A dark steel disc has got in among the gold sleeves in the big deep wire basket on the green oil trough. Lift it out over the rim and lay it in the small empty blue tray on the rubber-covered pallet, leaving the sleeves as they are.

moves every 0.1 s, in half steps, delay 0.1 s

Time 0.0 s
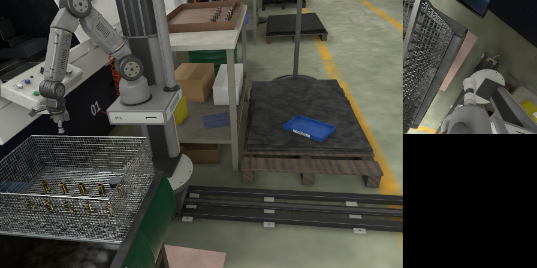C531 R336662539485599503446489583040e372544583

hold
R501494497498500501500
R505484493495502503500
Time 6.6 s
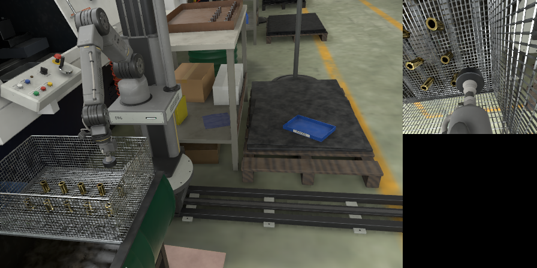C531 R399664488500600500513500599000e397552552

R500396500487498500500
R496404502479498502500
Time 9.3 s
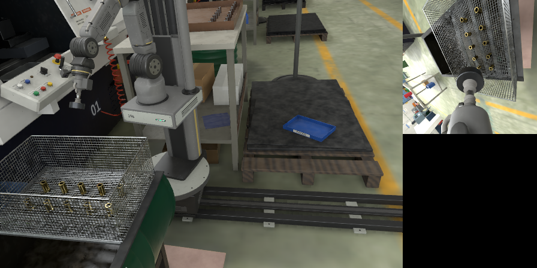C531 R382613498477584451527554580000e432534593

B481556427
B478558424
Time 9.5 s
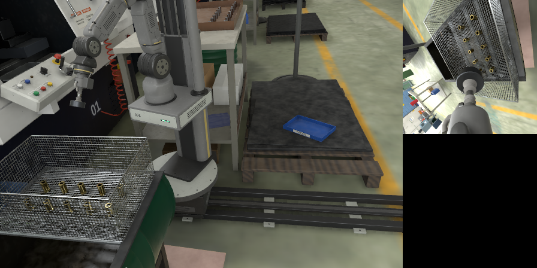C531 R383613505470584455538554575000e443534592

B473559422
B468559421
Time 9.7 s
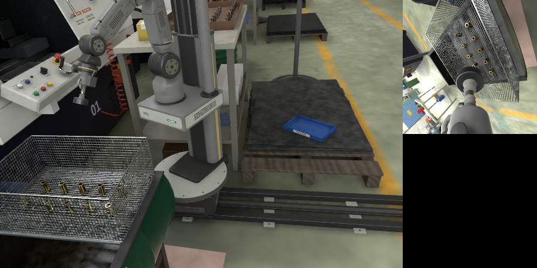C531 R384613509466584458545554571000e455534591

B464559419
B460557419
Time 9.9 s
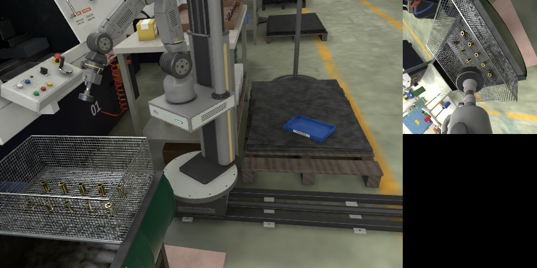C531 R387613518461584463553554565000e468534590

B457554419
B455550420
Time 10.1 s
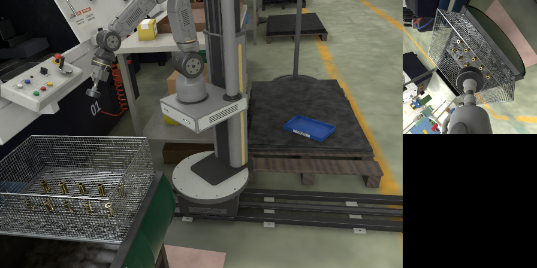C531 R394613530456584469563554556000e482534589

B453545421
B452540424
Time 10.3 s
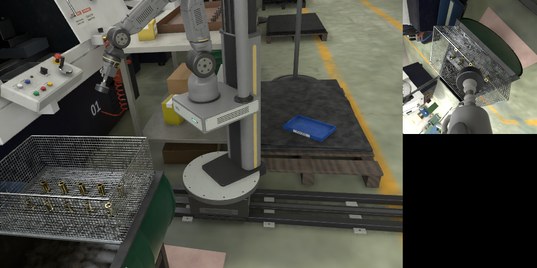C531 R398613538453584474568554550000e495534589

B453535427
B455530431
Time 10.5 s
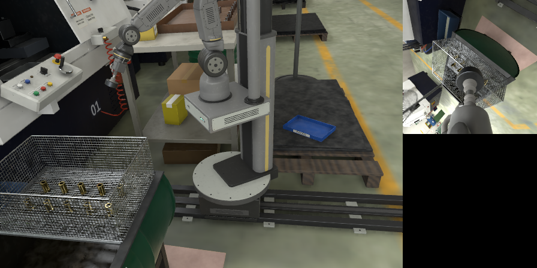C531 R408613552450584481575554539000e507534588

B457525435
B459521440
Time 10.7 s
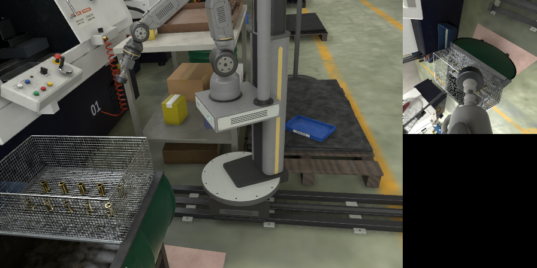C531 R413613560448584485577554533000e517534589

B463517445
B467513451
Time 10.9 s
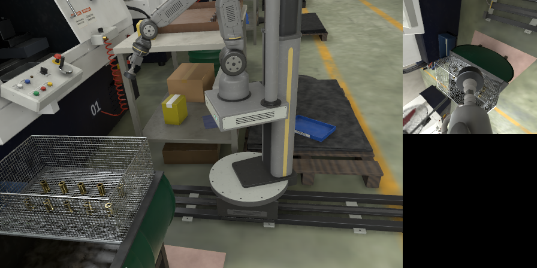C531 R420613569447584489580554526000e526534589

B472509458
B476507464
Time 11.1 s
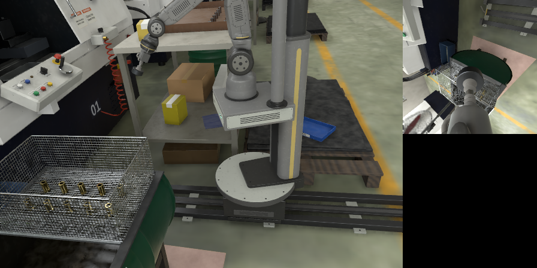C531 R426613577446584493582554520000e533534589

B481506471
B486504478
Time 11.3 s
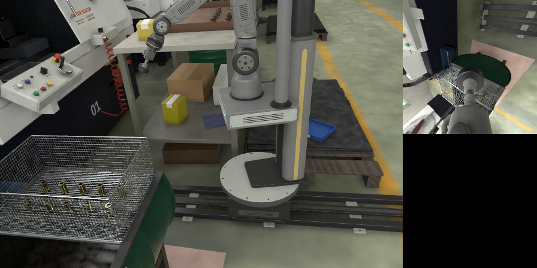C531 R432613584446584497583554515000e537534589

B490502485
B495501493
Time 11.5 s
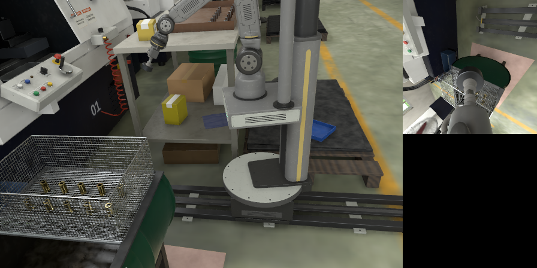C531 R433613586446584498583554513000e540534589

B498500497
B496501493
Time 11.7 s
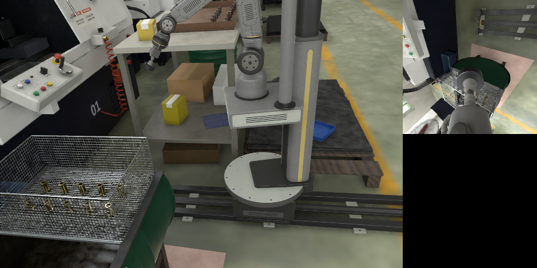C531 R434613587446584499583554512000e540534589

B491502485
B486502478
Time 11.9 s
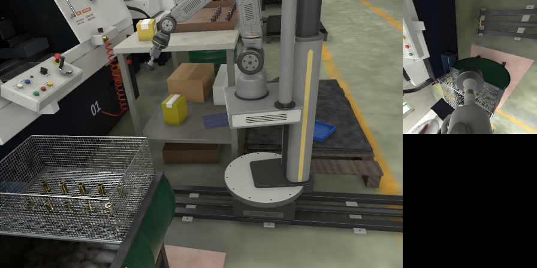C531 R435613589446584499584554511000e542534589

B481503471
B477504464
